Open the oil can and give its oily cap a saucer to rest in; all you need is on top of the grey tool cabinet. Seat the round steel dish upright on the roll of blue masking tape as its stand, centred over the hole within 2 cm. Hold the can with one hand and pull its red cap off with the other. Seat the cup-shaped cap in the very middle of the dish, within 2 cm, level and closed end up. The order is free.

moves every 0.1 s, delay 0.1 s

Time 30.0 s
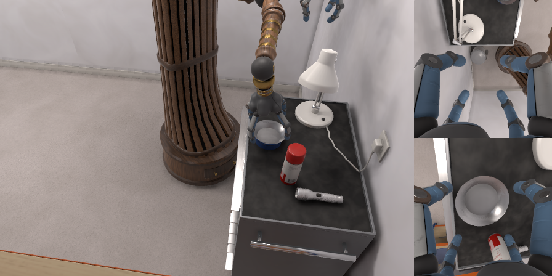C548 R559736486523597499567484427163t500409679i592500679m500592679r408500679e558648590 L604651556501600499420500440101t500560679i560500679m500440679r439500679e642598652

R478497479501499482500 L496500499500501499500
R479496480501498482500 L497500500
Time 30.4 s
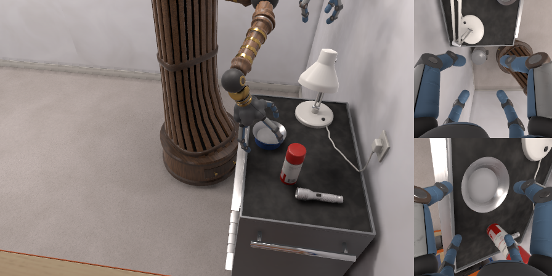C548 R551735477548588502562468429163t500409679i592500679m500592679r408500679e553643572 L603652555501600499419501441101t500560679i560500679m500440679r439500679e641598651

R483497479501498482500e475504453 L490503496499501499500
R485497477501498482500e472507453 L476509488498503498500
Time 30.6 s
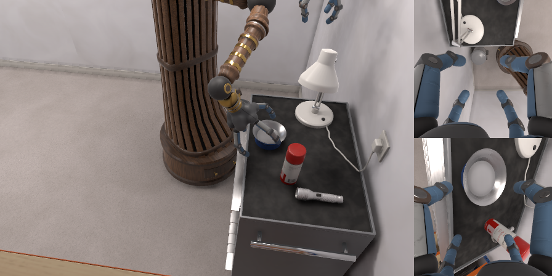C548 R548734472559580503558460430163t500409679i592500679m500592679r408500679e548642562 L603652555502600499419501441101t500560679i560500679m500440679r439500679e642598651

R487498476501498483500 L464514482498504496500
R490497475501499482500 L458517478498505495500
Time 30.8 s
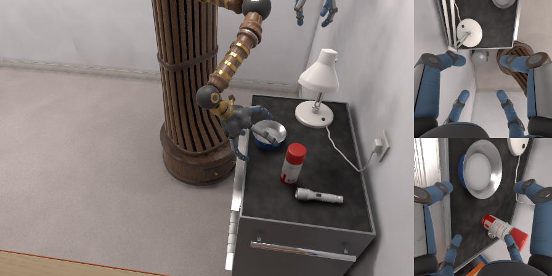C548 R546733467569572505554453430163t500409679i592500679m500592679r408500679e543643552 L597655552503600497418501443101t500560679i560500679m500440679r439500679e640599648

R492497476500499482500 L456518477497505495500
R494498476500498482500 L458518476497505495500
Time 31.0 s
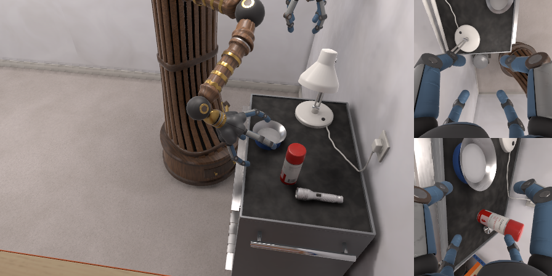C548 R545732461578562506547447430163t500409679i592500679m500592679r408500679e536644543 L588659546507600496416504447101t500560679i560500679m500440679r439500679e637599640

R497498476500498482500 L461518475496506496500
R499497475500499482500 L463518472496506496500e482522457
